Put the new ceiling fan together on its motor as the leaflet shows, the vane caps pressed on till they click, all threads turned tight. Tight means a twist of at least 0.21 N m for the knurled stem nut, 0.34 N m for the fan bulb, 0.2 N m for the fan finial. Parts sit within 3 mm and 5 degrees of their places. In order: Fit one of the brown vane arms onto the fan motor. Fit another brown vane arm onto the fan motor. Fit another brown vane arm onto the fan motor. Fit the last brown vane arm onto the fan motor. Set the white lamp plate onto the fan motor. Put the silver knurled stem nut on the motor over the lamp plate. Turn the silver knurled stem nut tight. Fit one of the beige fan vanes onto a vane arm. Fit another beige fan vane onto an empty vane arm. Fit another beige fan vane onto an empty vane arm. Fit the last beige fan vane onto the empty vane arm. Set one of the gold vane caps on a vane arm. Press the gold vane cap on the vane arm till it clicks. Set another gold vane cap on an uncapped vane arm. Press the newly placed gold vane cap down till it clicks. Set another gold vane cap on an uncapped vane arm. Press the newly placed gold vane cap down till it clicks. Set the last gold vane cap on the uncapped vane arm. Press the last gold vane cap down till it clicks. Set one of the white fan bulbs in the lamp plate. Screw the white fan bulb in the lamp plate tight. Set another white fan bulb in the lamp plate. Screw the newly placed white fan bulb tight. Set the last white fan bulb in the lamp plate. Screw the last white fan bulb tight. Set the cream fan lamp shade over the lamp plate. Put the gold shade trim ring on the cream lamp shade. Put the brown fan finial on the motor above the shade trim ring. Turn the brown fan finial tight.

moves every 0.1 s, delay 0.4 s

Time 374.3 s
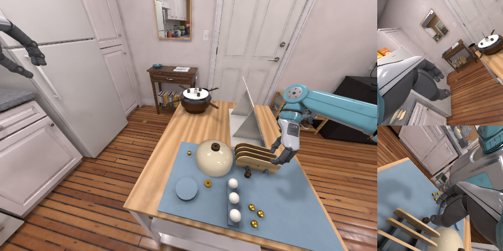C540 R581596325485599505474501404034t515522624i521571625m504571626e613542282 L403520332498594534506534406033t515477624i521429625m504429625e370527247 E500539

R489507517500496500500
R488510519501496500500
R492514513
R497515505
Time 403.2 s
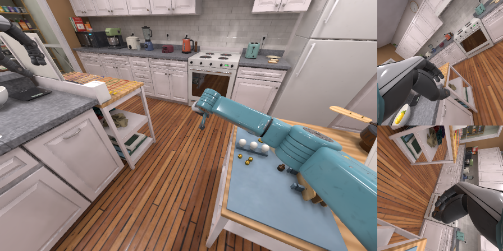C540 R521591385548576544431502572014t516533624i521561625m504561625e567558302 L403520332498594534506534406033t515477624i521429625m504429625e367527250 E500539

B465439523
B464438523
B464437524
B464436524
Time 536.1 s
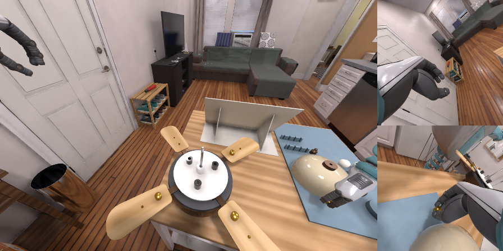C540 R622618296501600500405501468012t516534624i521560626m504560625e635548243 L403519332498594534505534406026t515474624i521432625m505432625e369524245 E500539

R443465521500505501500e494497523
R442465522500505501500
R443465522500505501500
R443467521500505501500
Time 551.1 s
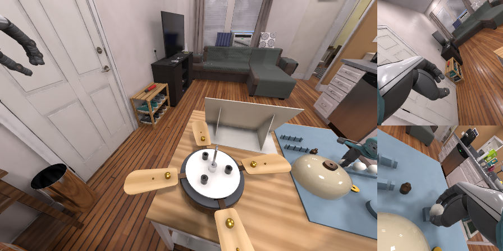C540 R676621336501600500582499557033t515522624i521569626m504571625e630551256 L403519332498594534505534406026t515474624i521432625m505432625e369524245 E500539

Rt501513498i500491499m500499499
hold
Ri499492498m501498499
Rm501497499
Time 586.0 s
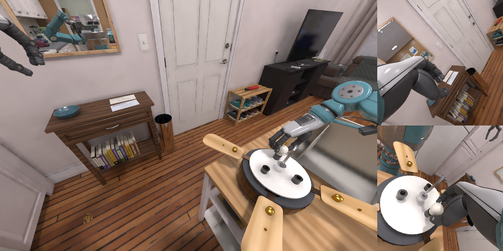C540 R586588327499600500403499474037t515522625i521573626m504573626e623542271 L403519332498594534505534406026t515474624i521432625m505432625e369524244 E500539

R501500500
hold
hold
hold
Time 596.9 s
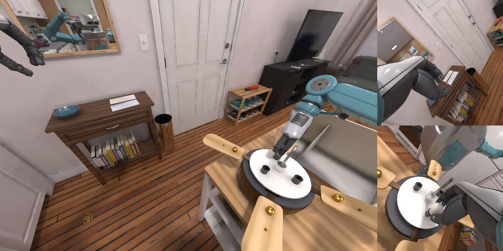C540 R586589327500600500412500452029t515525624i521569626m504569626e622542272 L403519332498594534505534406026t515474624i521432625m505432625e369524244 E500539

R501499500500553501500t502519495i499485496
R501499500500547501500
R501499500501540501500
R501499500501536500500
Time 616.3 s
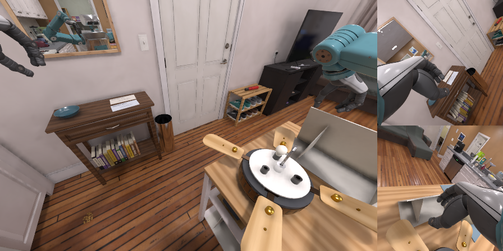C540 R631556346509598518595497470047t515515625i521577626m504578625e616520274 L403520332498594534505534406026t515474624i521432625m505432625e369524245 E500539

R556499467495490500500
R556500467495490500500m499500500
R556500467496491500500
R556500467496491500500
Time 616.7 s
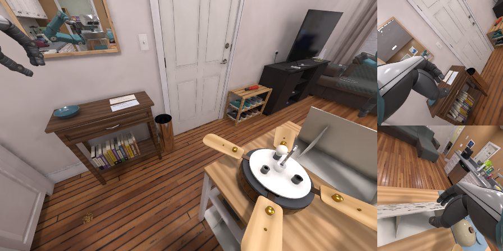C540 R656556332505599512599497484045t515517624i521577625m505577625e628524258 L403519332498594534505534406026t515474624i521432625m505432625e369524245 E500539

R554501468495491500500
R549501471495491500500
R538500478497493500500
R525499485498496500500
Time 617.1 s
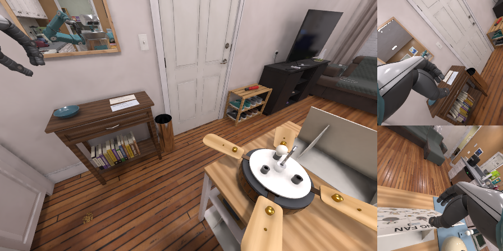C540 R680556317503600506600497498046t515517624i521577626m504577625e633530248 L403519332498594534505534406026t515474624i521432625m505432625e369524245 E500539

R512499493
R503500499499499499500
hold
hold
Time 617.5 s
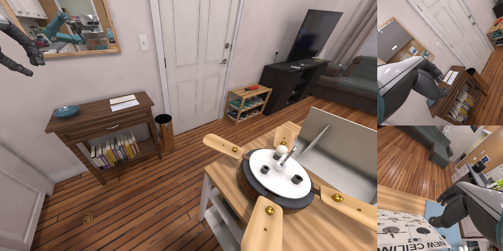C540 R696556307501600501600499508046t515517624i521577626m504577625e633530246 L403519332498594534505534406026t515474624i521432625m505432625e369524245 E500539

R500500500 B500500499
B500500492
B500500480
B499501466
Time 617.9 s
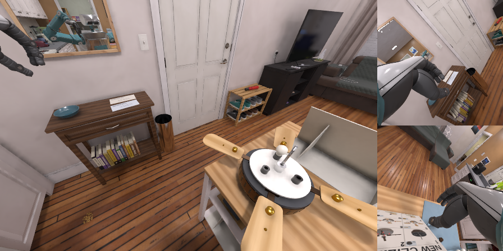C540 R697556307502600500600498509046t515517624i521577626m504577625e633530246 L403519332498594534505534406026t515474624i521432625m505432625e369524245 E500539

B499501453
B499501442
B499501434
B498501430
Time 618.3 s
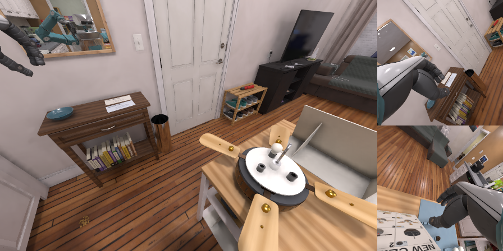C540 R697556307502600500600498509046t515517624i521577626m504577625e633530246 L403519332498594534505534406026t515474624i521432625m505432625e369524244 E500539

B498501429
B498501430
B499501435
B499501443
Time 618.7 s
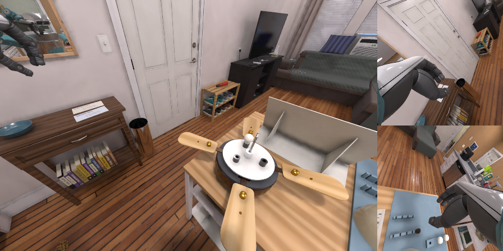C540 R697556307502600500600498509046t515517624i521577626m504577625e633530246 L403520332498594534505534406026t515474624i521432625m505432625e369524244 E500539

R500500500500500500500 B499501454
B499501466
B500500480
R499500501 B500500493
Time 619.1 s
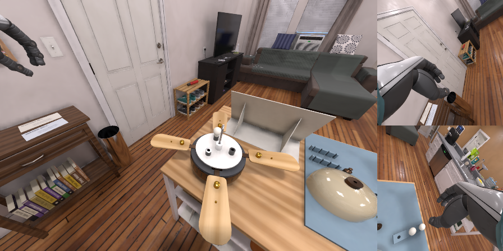C540 R697556307502600500600498509046t515517624i521577626m504577625e633530246 L403519332498594534505534406026t515474624i521432625m505432625e369524245 E500539

hold
hold
hold
hold
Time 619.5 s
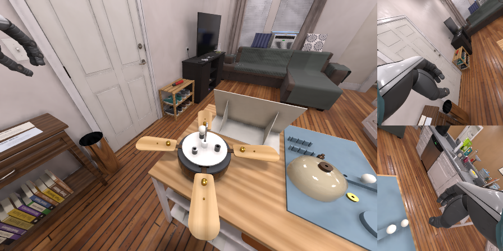C540 R697556307502600501600498509046t515517624i521577626m504577625e633530246 L403519332498594534505534406026t515474624i521432625m505432625e369524244 E500539

hold
hold
R500510500
R500522501
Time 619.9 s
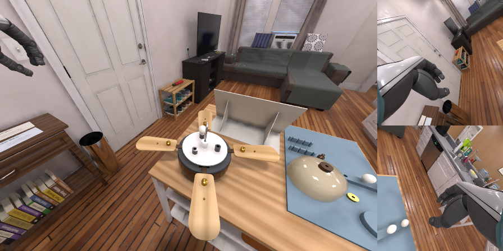C540 R697557307502600500600498509046t515517624i521577626m504577625e633530246 L403519332498594534505534406026t515474624i521432625m505432625e369524244 E500539

R499539501
R499552501
R499561501
R498564501
R498564501
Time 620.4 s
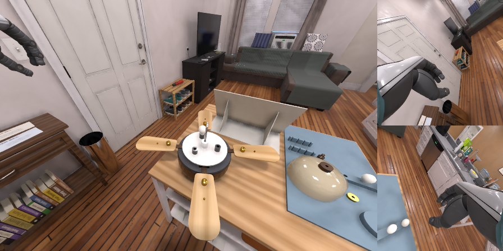C540 R697563307502600500600498509046t515517624i521577626m504577625e634534244 L403519332498594534505534406026t515474624i521432625m505432625e369524245 E500539

R499558501
R499544501
R499529500
R500514500
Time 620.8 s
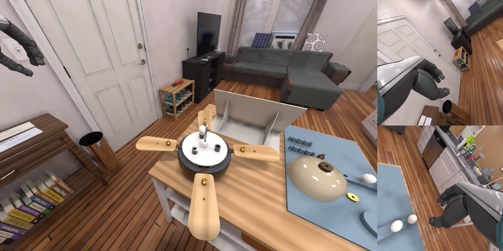C540 R696589308502600500600498509046t515517624i521577626m504577625e635540241 L403519332498594534505534406026t515474624i521432625m505432625e369524245 E500539

R500504500500499500500
hold
hold
hold
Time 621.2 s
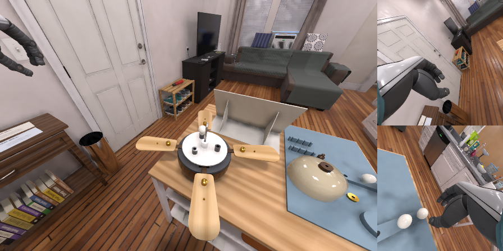C540 R696605308502600500600498509046t515517624i521577626m504577625e635542243 L403519332498594534505534406026t515474624i521432625m505432625e369524244 E500539

R500507503
R501516506
R501525508
R500530507
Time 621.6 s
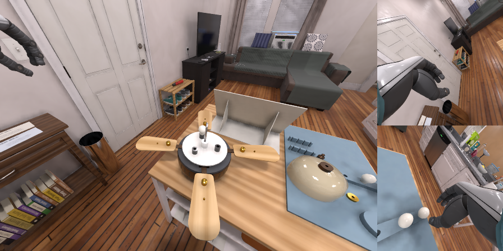C540 R696606308502600500599498510046t515517624i521577626m504577625e635542243 L403519332498594534505534406026t515474624i521432625m505432625e369524245 E500539

R500527504
R500520501
R500511500
hold
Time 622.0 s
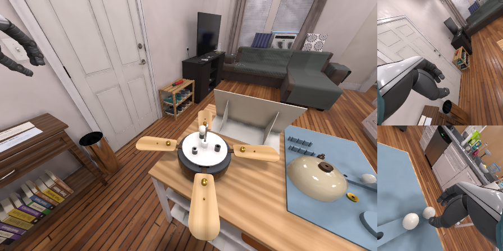C540 R696616311502600500599498510046t515517624i521577626m504577625e633545249 L403519332498594534505534406026t515474624i521432625m505432625e369524245 E500539

hold
hold
hold
Rt500505500i500494500m500495500
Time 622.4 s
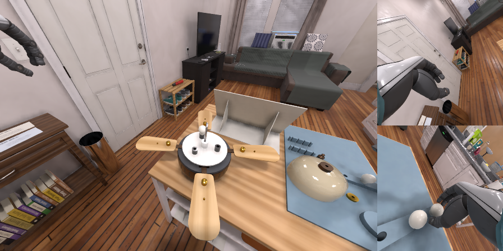C540 R696621311502600500599498510046t515517624i521577626m504577625e632547252 L403519332498594534505534406026t515474624i521432625m505432625e369524245 E500539

hold
Rt500505500i500494500
R500500500500501500500t500504500i500494500m500495500
Rt500504500i500494500m500495500
R500500500500500500500t500504500i500494500m500495500
Rt500499500i500499500m500495500
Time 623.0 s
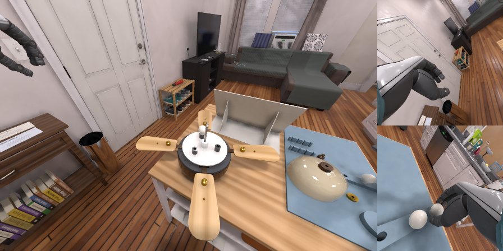C540 R696621311502600500599498510036t515521625i521571626m504573625e632547252 L403519332498594534505534406026t515474624i521432625m505432625e369524245 E500539

Rm500495500
Rt500504499i500495499m501500500
Rt500511498i500492498m500500499
hold
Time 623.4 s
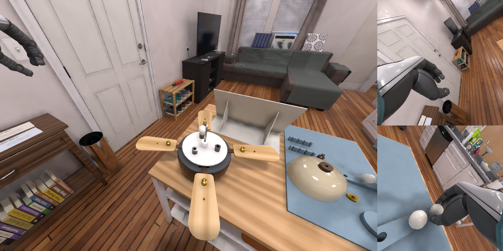C540 R696621311502600500600498510031t515522625i521568626m504568625e632547252 L403519332498594534505534406026t515474624i521432625m505432625e369524245 E500539

Rt501512498m500498499
R500498500i499493498
R500489500t502512498i499492498
R500477500500499500500m500497499
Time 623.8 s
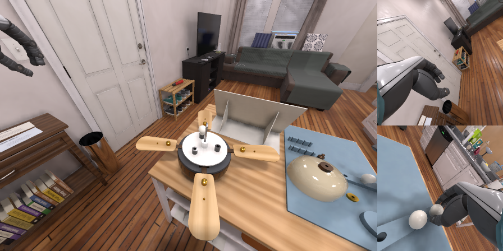C540 R696621311502600500600498510030t514522624i522566626m504568625e632547252 L403519332498594534505534406026t515474624i521432625m505432625e369524245 E500539

R500462500500494500500
R500449500500488500500
R500442500500483500500t502512497i499491498
R499440500500479501500t502514497
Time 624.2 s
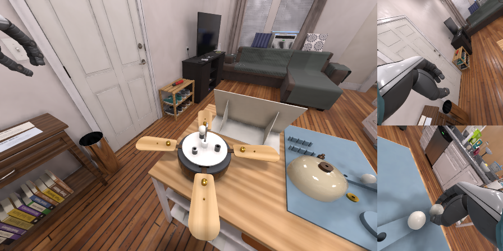C540 R696618311502600500600498510029t515523625i521566626m504567625e633546251 L403519332498594534505534406026t515474624i521432625m505432625e369524244 E500539

R493443501500477501500t502514497i499490497m500496499
R484449502500476500500
R469464505500475500500
R454479507499476500500
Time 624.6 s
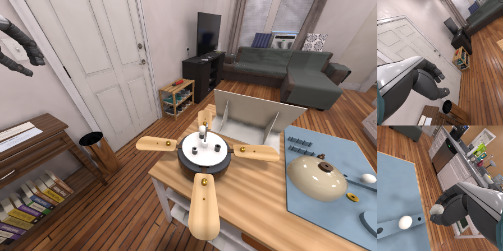C540 R696593311501600501594498533028t515524624i521566626m504567625e636541239 L403519332498594534505534406026t515474624i521432625m505432625e369524245 E500539

R445491509499477500500e501509482
R441498510500478501500e500510485 Le500502502
R440501510500478501500e499507489
R439500510500478501500e499503493
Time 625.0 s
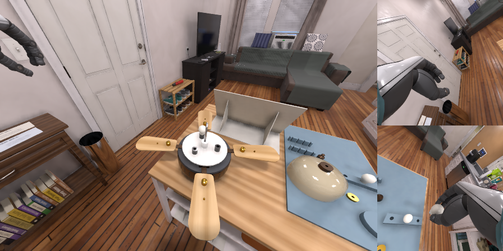C540 R684577313501600501577498564028t516524624i521566625m503567625e637542230 L403519332498594534505534406026t515474624i521432625m505432625e369524245 E500539

R439502510499479501500e500502497
R439503511499479502500e500501501
R439502511499478502500
R439501510500478501500
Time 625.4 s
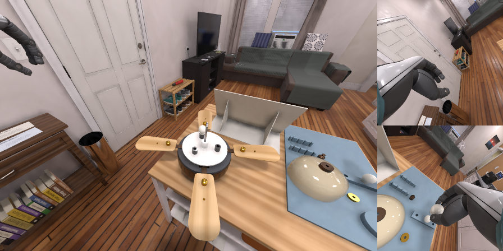C540 R659575317502600501552498585028t516524624i521566625m503567625e637545225 L403519332498594534505534406026t515474624i521432625m505432625e369524245 E500539

R439501510500478501500
R439501510499479501500
R439501511499479501500
R440501510500478501500
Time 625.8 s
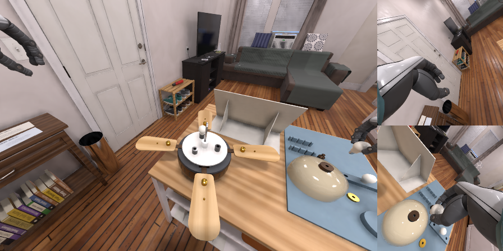C540 R636575320501600501527499596027t516524624i521566625m503567625e637544225 L403519332498594534505534406026t515474624i521432625m505432625e369524245 E500539

R440500510500478501500
R440500510500479501500t500514497m501497499e496487530
R440500510500479501500e493483532 Le500500499
R440500509500478501500
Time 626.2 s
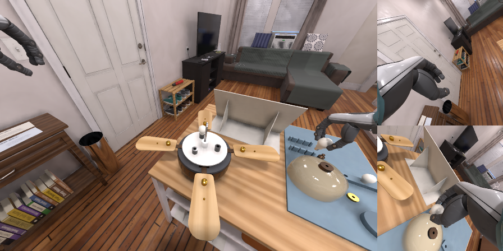C540 R607576325500600501491499600027t516524624i521566625m503567625e636540234 L403519332498594534505534406026t515474624i521432625m505432625e369524245 E500539

R441500510500478500500
R441501510499479500500
R440500510500479501500
R440499510500479501500e475487542
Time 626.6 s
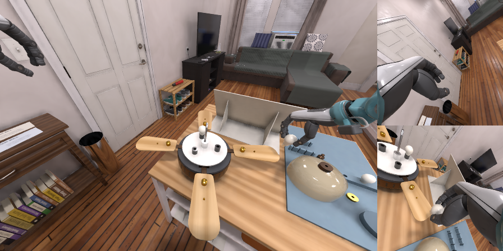C540 R584576328500600500464500593028t515524624i521565625m504567625e635536244 L403520332498594534505534406026t515474624i521432625m505432625e369524245 E500539

R441499510500479500500e472488542
R442500510500479500500e468491541
R446501508500481501500
R454501507500484501500
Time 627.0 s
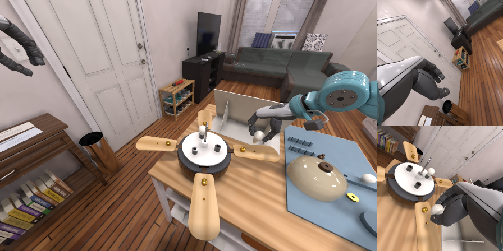C540 R559576332500600499437500578028t515524624i521565625m504567625e627530261 L403519332498594534505534406026t515474624i521432625m505432625e369524245 E500539

R471507505500489500500
R487512502500495500500
R497509501
R499504500
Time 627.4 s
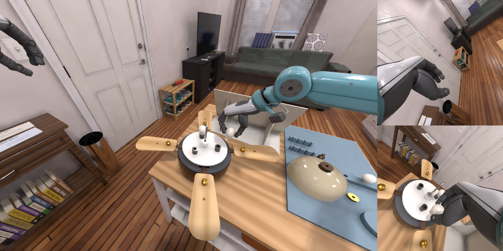C540 R533576336500600499416501554028t515524624i521565625m504567625e611526282 L403519332498594534505534406026t515474624i521432625m505432625e369524245 E500539

hold
hold
hold
hold
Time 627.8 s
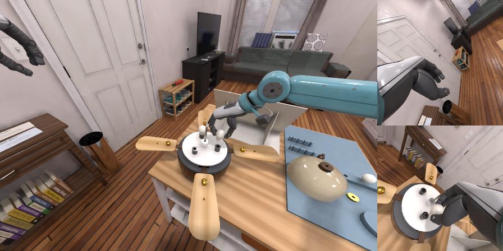C540 R529580337500600499413501550028t515524624i521565625m504567625e608528284 L403519332498594534505534406026t515474624i521432625m505432625e369524245 E500539

R501501499501500500500
R500502498
R500504498502500499500t502514497i500491498
R499505498
R499505498502500499500
R500505499
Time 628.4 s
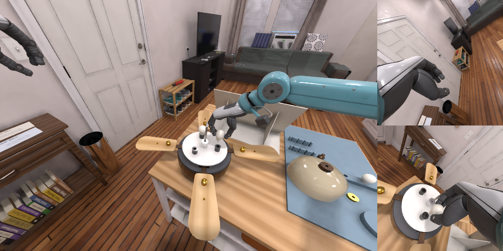C540 R529580336500600500413500550028t515524624i521565625m504567625e609528284 L403519332498594534505534406026t515474624i521432625m505432625e369524245 E500539

R500505499
R500505499
R500505500
R500505500
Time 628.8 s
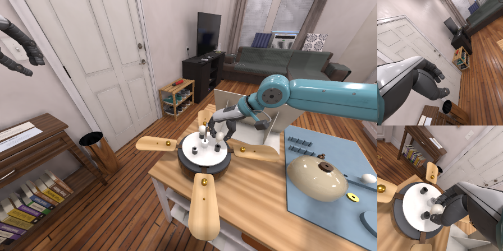C540 R529582336502600502413500550028t515524624i522566626m504567625e609528284 L403519332498594534505534406026t515474624i521432625m505432625e369524245 E500539

R500505500e498498501
R500505500
R500505500
R500500500 L500500500
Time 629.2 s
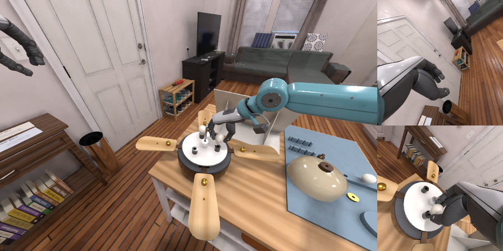C540 R529584336502600502413500550028t515524624i522566626m504567625e609529284 L403519332498594534505534406026t515474624i521432625m505432625e369524245 E500539

hold
hold
hold
hold
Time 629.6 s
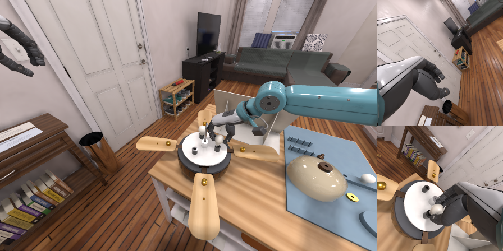C540 R529586336502600503413500550027t515524624i522565626m504567625e609529284 L403520332498594534505534406026t515474624i521432625m505432625e369525245 E500539

hold
hold
R500502500
R499504500500500499500
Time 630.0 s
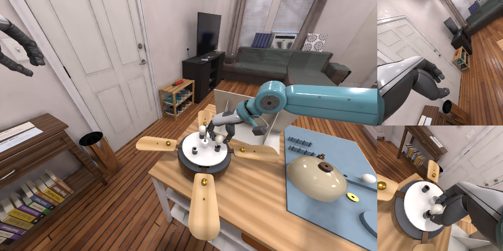C540 R529585336502600502413500550027t515524624i522565626m504567625e609529284 L403519332498594534505534406026t515474624i521432625m505432625e369524245 E500539

R499505500
R500500500500500500500t503514496
hold
hold
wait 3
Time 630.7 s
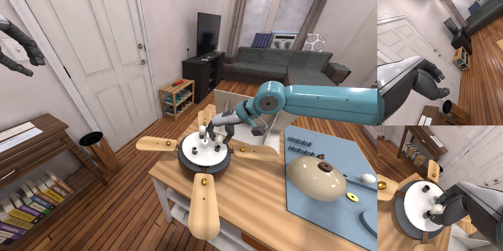C540 R529585336502600503413501550027t516524624i522565626m504567625e609529284 L403519332498594534505534406026t515474624i521432625m505432625e369524245 E500539

R500496501
R500492500
hold
Rt501514497
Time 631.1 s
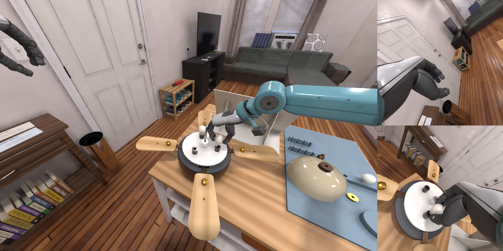C540 R529585336502600503413500550027t516524624i522566626m504567625e609529284 L403519332498594534505534406026t515474624i521432625m505432625e369524245 E500539

hold
hold
hold
R500500501497500497500
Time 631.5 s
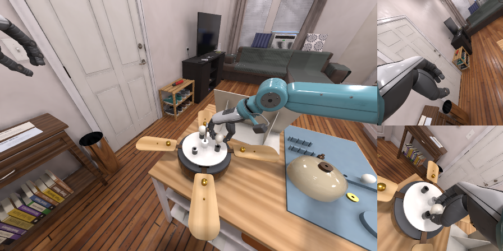C540 R529583336502600503413500550027t516524624i522566626m504567625e609528284 L403519332498594534505534406026t515474624i521432625m505432625e369524245 E500539

R499501502493500492500
R498503503492500490500
R498505502494500493500
R500505500497500496500
R501506500
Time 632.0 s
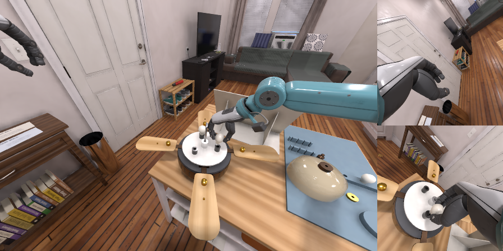C540 R529584336505600500413505550027t516524624i522566626m504567625e608528285 L403519332498594534505534406026t515474624i521432625m505432625e369524245 E500539

R501506500t500513497
R500506500
R500504500
hold
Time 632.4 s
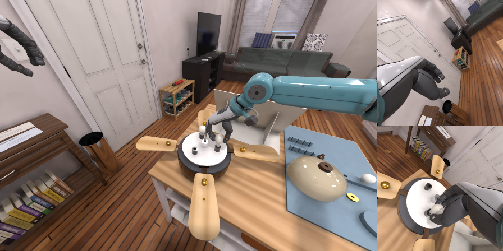C540 R529585336514599492414516549027t516524624i522566626m504567625e602526289 L403519332498594534505534406026t515474624i521432625m505432625e369524245 E500539

hold
hold
hold
hold
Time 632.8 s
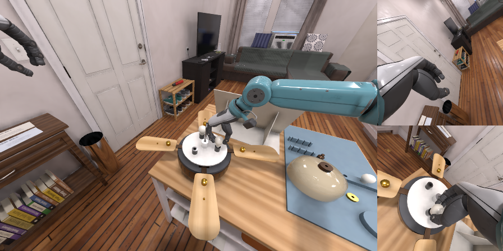C540 R529587336514599493414516549027t516524624i522565626m504567625e602527289 L403519332498594534505534406026t515474624i521432625m505432625e369524245 E500539

R500501501500514500500
R500501502500529500500e498487498
R500501502499540500500
R501501504498547500500e489480501
R501501503499552500500
R502501502500555500500
R502501502500557500500e472486510
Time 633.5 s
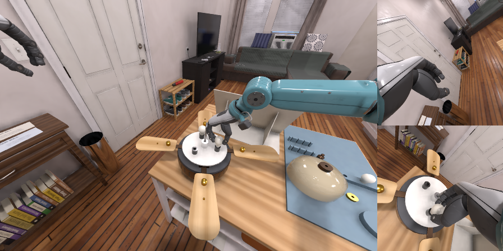C540 R529587336511599490430515570027t514524624i522566626m504568625e601523289 L403519332498594534505534406026t515474624i521432625m505432625e369524245 E500539

R503501502499557500500t502512498
R503500501499556500500
R503501500499556500500e467497511
R503501500499556500500
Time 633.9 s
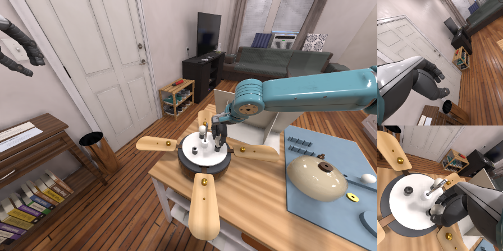C540 R529587337500599483498517599027t515524624i522565626m504567625e593516291 L403519332498594534505534406026t515474624i521432625m505432625e369524245 E500539

R502501499500556499500
R502501499500549499500e475506508
R501501499500539500500t503514498i499493498m500498500
R501500499500524500500
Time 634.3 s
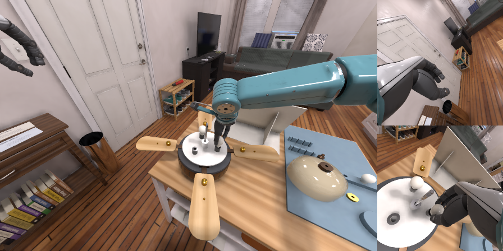C540 R530587337487598488571518568028t515523624i522565626m504566625e579515295 L403519332498594534505534406026t515474624i521432625m505432625e369524245 E500539

hold
R500501500500502500500
hold
hold
